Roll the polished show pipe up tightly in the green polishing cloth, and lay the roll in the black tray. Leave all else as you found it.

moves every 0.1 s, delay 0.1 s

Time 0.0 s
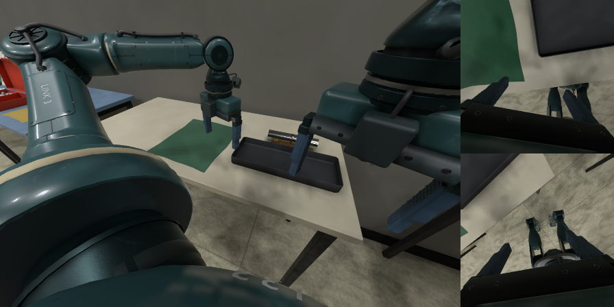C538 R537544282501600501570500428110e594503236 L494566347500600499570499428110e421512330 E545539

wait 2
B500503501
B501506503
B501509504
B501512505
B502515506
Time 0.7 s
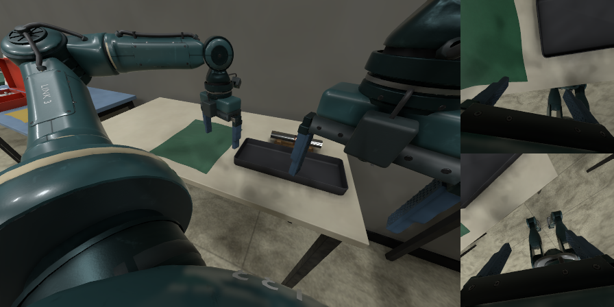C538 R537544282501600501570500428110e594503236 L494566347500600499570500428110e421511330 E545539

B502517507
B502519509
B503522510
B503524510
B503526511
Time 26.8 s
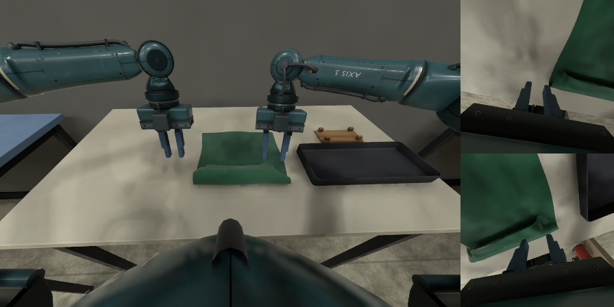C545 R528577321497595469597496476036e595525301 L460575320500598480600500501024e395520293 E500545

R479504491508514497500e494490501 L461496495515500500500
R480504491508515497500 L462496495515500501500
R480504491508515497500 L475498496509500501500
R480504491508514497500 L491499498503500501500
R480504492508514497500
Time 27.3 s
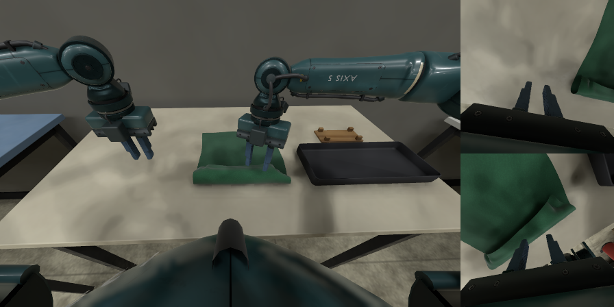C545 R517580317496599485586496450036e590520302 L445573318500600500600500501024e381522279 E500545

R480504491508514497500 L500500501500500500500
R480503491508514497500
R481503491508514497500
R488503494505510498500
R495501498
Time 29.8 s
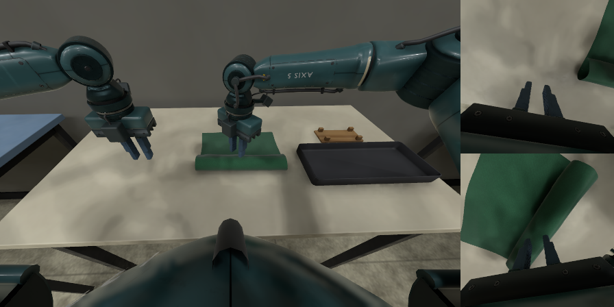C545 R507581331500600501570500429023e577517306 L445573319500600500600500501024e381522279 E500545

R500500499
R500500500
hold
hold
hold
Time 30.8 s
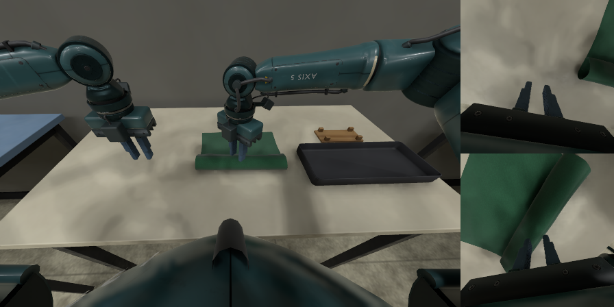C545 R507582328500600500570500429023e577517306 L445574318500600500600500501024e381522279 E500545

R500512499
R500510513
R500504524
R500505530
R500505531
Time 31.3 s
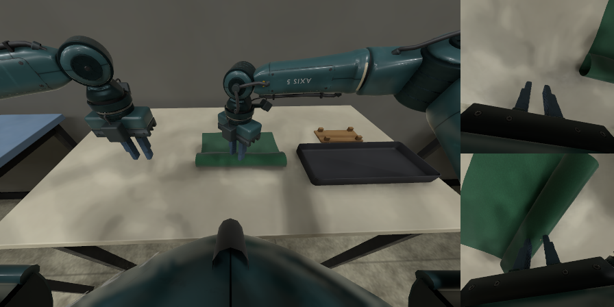C545 R507584336500600500570500429023e575520307 L445574319500600500600500501024e381522279 E500545

R500505530
R501506530
R501506530
R501505528
R500496517
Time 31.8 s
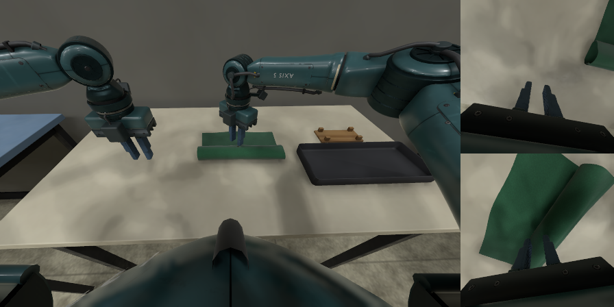C545 R507585352500600499570499429023e568524310 L445574318500600500600500501024e381522279 E500545

R500486501
R500488477e512486495
R500497460e519487494
R501501471e514493496
hold
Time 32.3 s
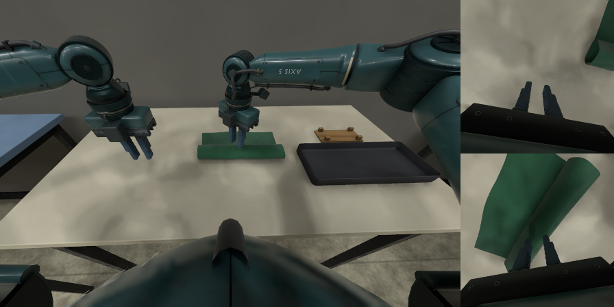C545 R507582342500600501570500429023e573519308 L445574319500600500600500501024e381522279 E500545

R500501499
hold
hold
hold
R500500492
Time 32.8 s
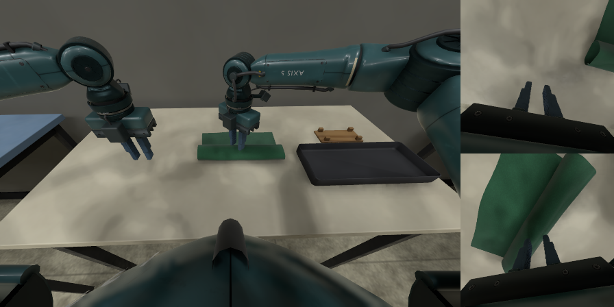C545 R507582341500600500570500429023e573519308 L445574318500600500600500501024e381522279 E500545

R500501485500499500500
R500506489
R500511498
R500510512
R499505524
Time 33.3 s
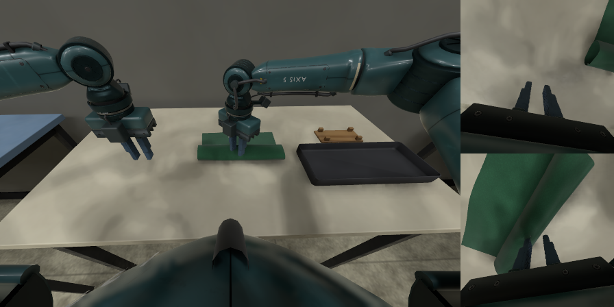C545 R507584339500600501571501429023e574520308 L445574319500600500600500501024e381522279 E500545

R499506530
R500506531
R500505530
R500506529
R500507530
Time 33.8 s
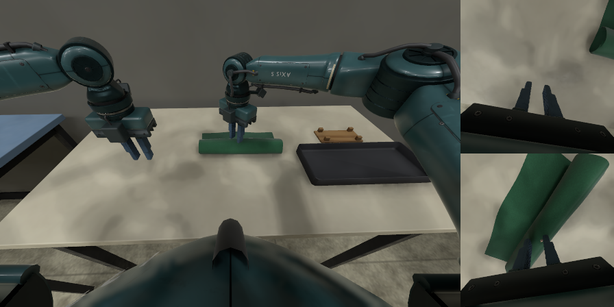C545 R507584356500600500571500429024e566524310 L445574319500600500600500501024e381522279 E500545

R500506528
R500498518
R500491502
R500491477
R501497460
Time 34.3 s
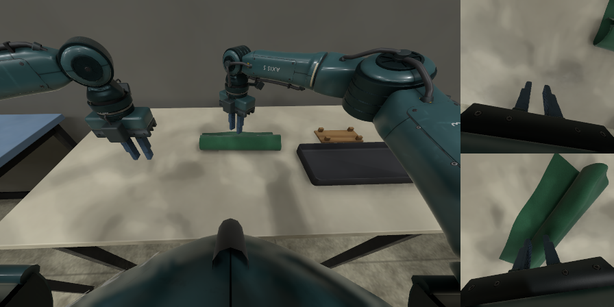C545 R507582358500600500571500429023e563524310 L445574318500600500600500501024e381522279 E500545

R502500471e519490496
R500500490
hold
R500500500
hold
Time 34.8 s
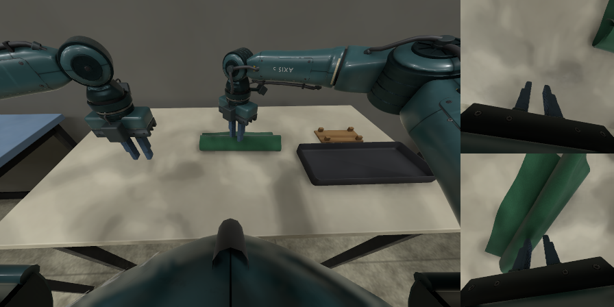C545 R507582351500600500571500429023e568521309 L445574318500600500600500501024e381522279 E500545

hold
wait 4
R500501492
R500502486500501500500
R500506490
R500511499
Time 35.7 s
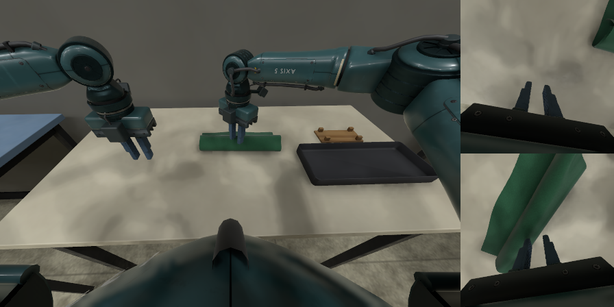C545 R507582347500600500570500429023e570521309 L445574319500600500600500501024e381522279 E500545

R500509511
R500504520
R500504525
R501504527
R501504527
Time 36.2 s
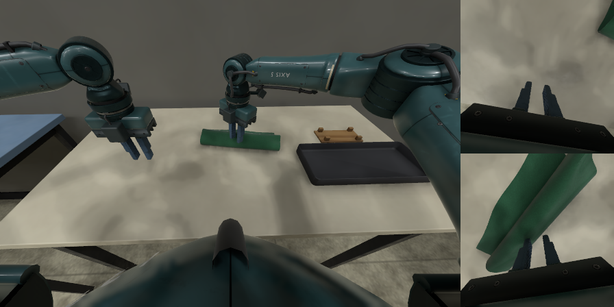C545 R507585356500600500570500429023e565525310 L445574319500600500600500501024e381522279 E500545

R500504527
R500504527
R500503525
R501496515
R500489501
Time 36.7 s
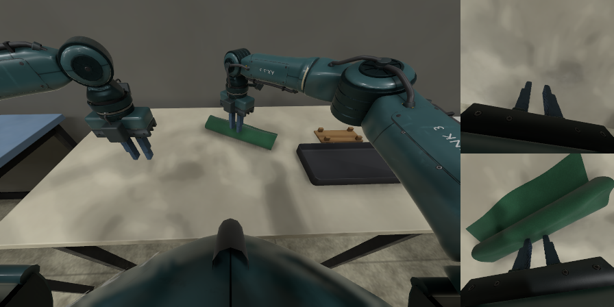C545 R507584369500600500570500429023e554528311 L445574319500600500600500501024e381522279 E500545

R500490481
R501497465
R501501471
hold
hold
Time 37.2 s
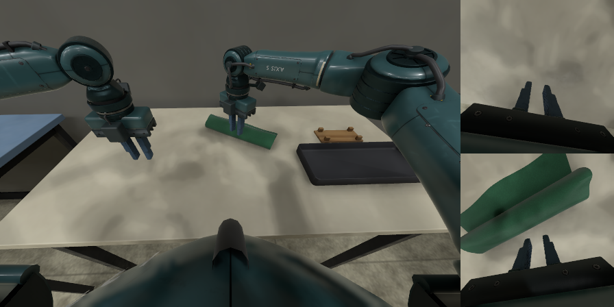C545 R507582359500600501570500429023e564524310 L445574319500600500600500501024e381522279 E500545

R500500500 L500500500
hold
hold
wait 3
R500498503501507501536
R500496506502514501500
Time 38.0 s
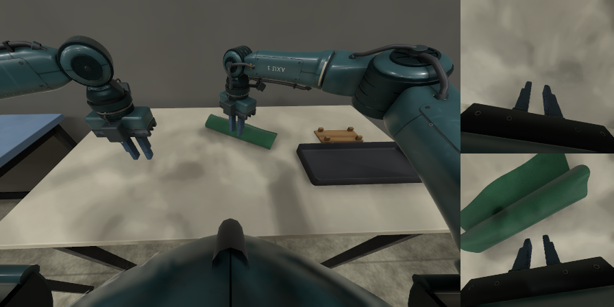C545 R507582359500600501567501426026e564524310 L445574318500600500600500501024e381522279 E500545

R500495506502517501500
R499496506502517501500
R499496506503517501500e499493498
R500496507503517501500
R500496507502517501500
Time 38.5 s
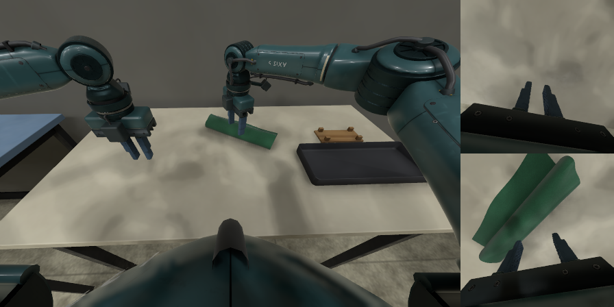C545 R507579363498600506539506408059e563521309 L445573318500600500600500501024e381522279 E500545

R500497506502517501526
R500497506503517501500
R500497506503517501500
R500497506503517501500
R500498507503516500500
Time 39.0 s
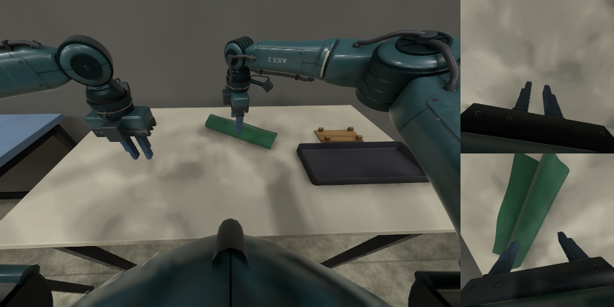C545 R507577366499599511507511401085e562520309 L445573318500600500600500501024e381522279 E500545

R501498507503516499500
R501499506503517499500
R501499506503517499500
R500499506503517499500
R501499506503517499500
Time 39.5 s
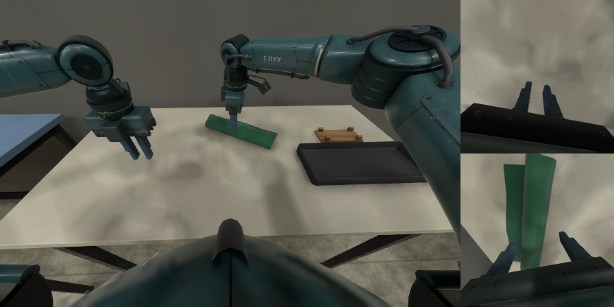C545 R507576369505599516475517405085e558518309 L445573318500600500600500501024e381522279 E500545

R501500506503516499500
R501500506503516499500
R501500506503516499500
R500500503502509499500
R500500501501503500500
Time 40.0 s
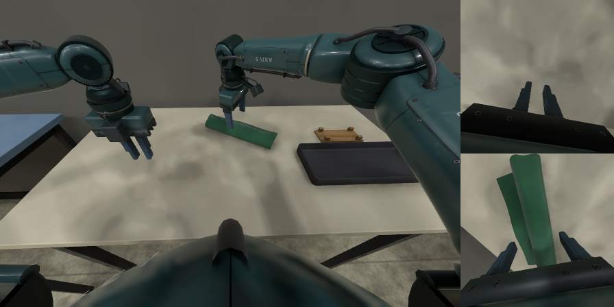C545 R508576372511598519451522416085e554518309 L445573318500600500600500501024e381522279 E500545

hold
hold
R501513502500500500496
R503525505500501500500
R504528506
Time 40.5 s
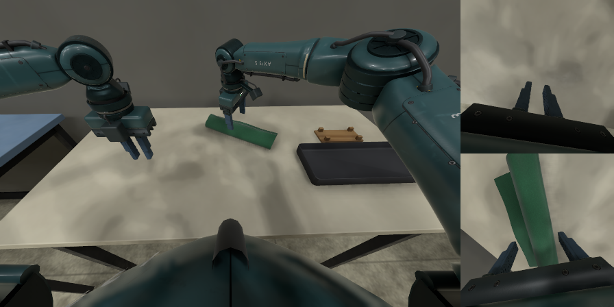C545 R508582373511598519450522416081e554521310 L445573318500600500600500501024e381522279 E500545

R503524505500501500500
R502519503
R502515502
R501508502
hold
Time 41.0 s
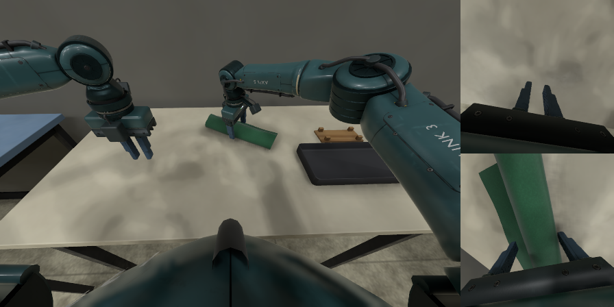C545 R510591375511598519449522417081e554527311 L445573318500600500600500501024e381522279 E500545

hold
R500501499500500500491
hold
R500500500
hold
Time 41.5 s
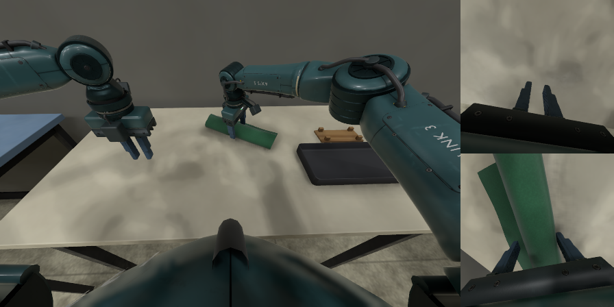C545 R510591375511598519449522417072e554527311 L445573318500600500600500501024e381522279 E500545

R500500500500500500493
R500500500497500501500
R500500500494500503492
R499501500493500504500
R500500500493500505492
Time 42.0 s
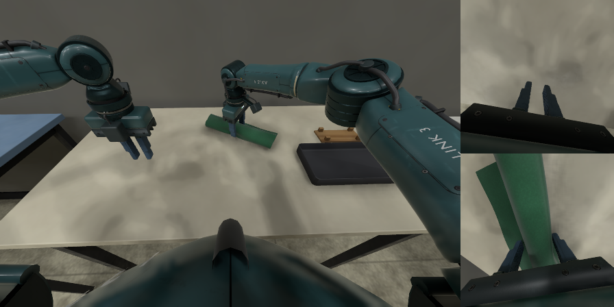C545 R510591375508599512448514416057e552529311 L445573318500600500600500501024e381522279 E500545

R500500500493500505500
R500500500494500504500
R499501499496500502500
hold
R500500500
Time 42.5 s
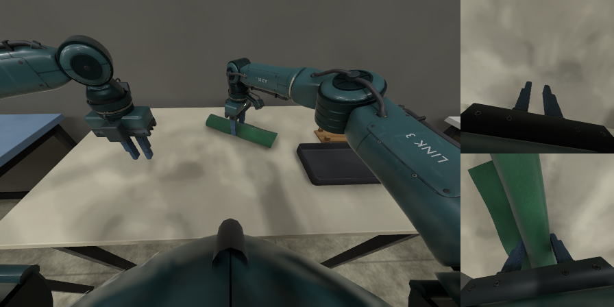C545 R509592375502600503448503415049e550532311 L445573318500600500600500501024e381522279 E500545

R501499501500500500490
R501499501500500500490
R500500500500500500490
R500500500500500500490
R500500500500500500490
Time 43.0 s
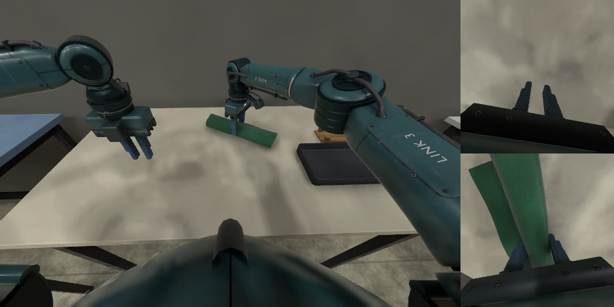C545 R509591375502600502448503415043e549532311 L445573318500600500600500501024e381522279 E500545

R500500500500500500490
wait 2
R496492492502498499500
R493484484503494498500
R495484477504489499500e524476498
R499490472503485500500e529478497
R502496469502482500500
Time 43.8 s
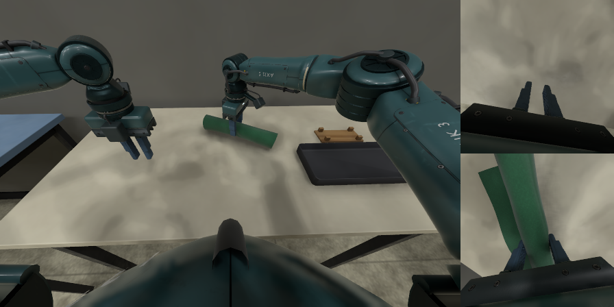C545 R508587366503600508462509408043e560523310 L445574318500600500600500501024e381522279 E500545

R502499467502481499500
R502499467502482499500
R502499467502482500500
R502501468502484500500
R502503469501488500500
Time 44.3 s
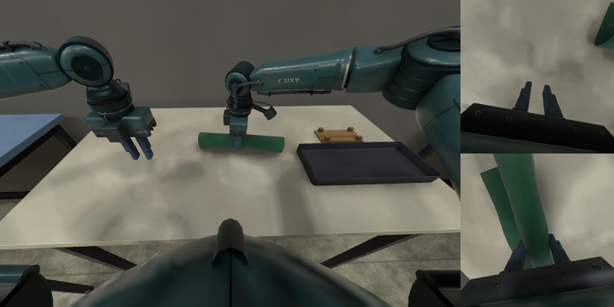C545 R508588347500599514495514401043e574518307 L445574318500600500600500501024e381522279 E500545

R501504471500494500500
R501506473
R501507479
R500507485e501498499
R500504492e499497499
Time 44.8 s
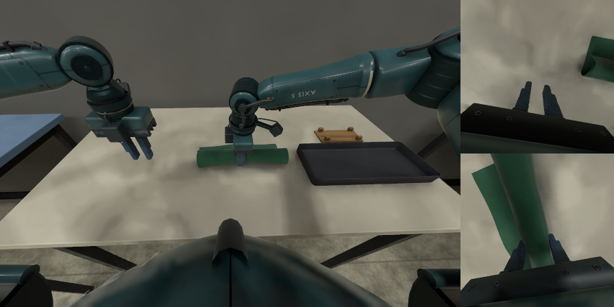C545 R509592335500599514500514401043e578517306 L445574318500600500600500501024e381522279 E500545

R499500497500499500500
hold
hold
hold
R500500500500500500515
hold
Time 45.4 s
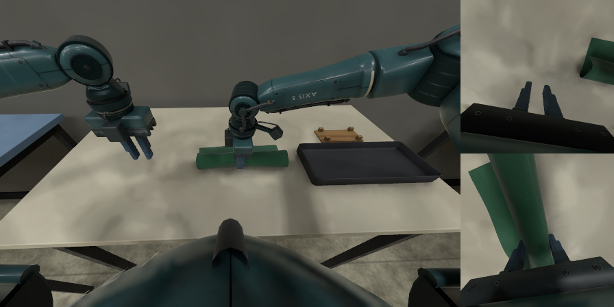C545 R509592334499599514501514401045e577516306 L445573318500600500600500501024e381522279 E500545

hold
R501500500
R501497500
R500482497
R500469495500499500497
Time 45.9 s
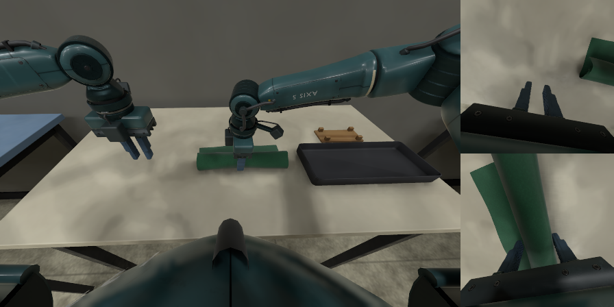C545 R509588334499599514501514401058e578514305 L445573318500600500600500501024e381522279 E500545

R500474494499494499500
R500487494498488499495
R500496496497485499500
R500499497497483499496
R500499497497483499500
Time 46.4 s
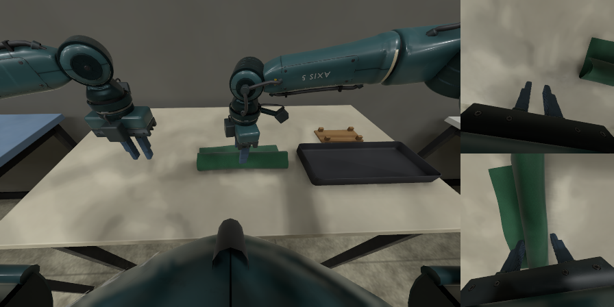C545 R509581331499599510523510403047e580513304 L445573318500600500600500501024e381522279 E500545

R500500497497483499496
R500501497497482499500
R500500496497482499497
R500500496497483499500
R500501497497483499496e498501501
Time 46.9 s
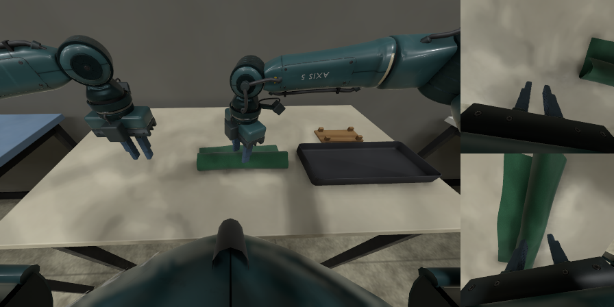C545 R509581329498600504554504416040e580516305 L445573318500600500600500501024e381522279 E500545

R500501496497482498500
R500500496498484499500
R500501498499491500500
R501500500499497500500
hold
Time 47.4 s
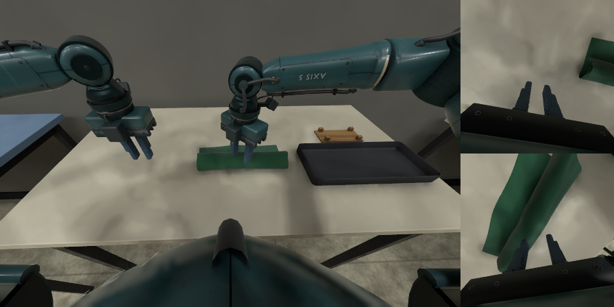C545 R509581328500600500572500431036e580516305 L445573318500600500600500501024e381522279 E500545

R500500500
R500502500
R500508500
R499513502
R499511512
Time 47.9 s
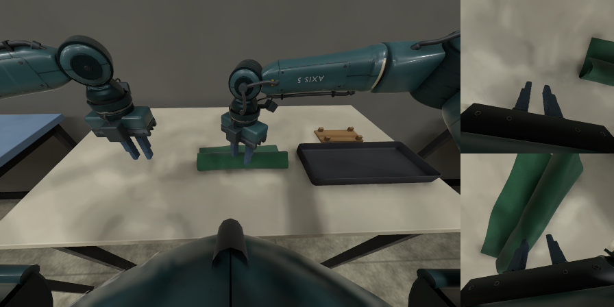C545 R509584328500600500572500430036e579518306 L445573318500600500600500501024e381522279 E500545

R499505522
R500506527500500499500
R500506527
R500506527
R500505527
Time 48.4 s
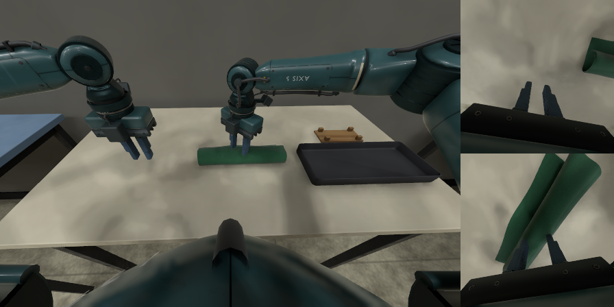C545 R508584342500600500572500430036e575521308 L445573319500600500600500501024e381522279 E500545

R500506527
R500506527
R500507528
R500507527
R500507519
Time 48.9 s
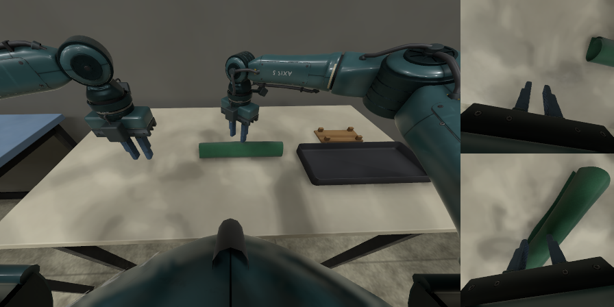C545 R508584357500600499572499430036e566524310 L445573319500600500600500501024e381522279 E500545

R501504509
R500494503
R500485499501501500536
R500487495502507501500
R500494492504514502500e512488496
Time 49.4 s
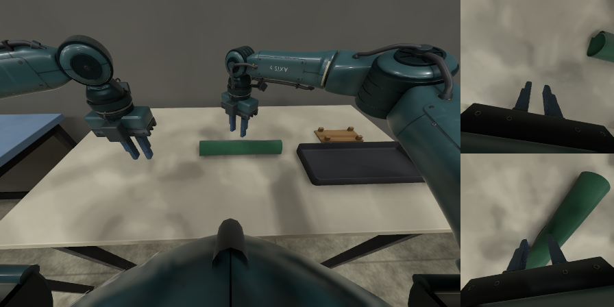C545 R508581358500600501569501427045e566523310 L445573318500600500600500501024e381522279 E500545

R500497492505517502500
R500497492505517502500
R500497491504517502500
R500497491504517502500
R500498492505517502500
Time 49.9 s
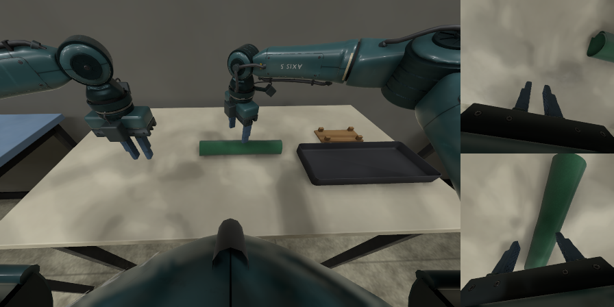C545 R508579353498599511541511410072e572517307 L445573318500600500600500501024e381522279 E500545

R501498491505517502500
R501497491504516502500
R501497491504517502500
R500498491504517502500
R500497492504515501500
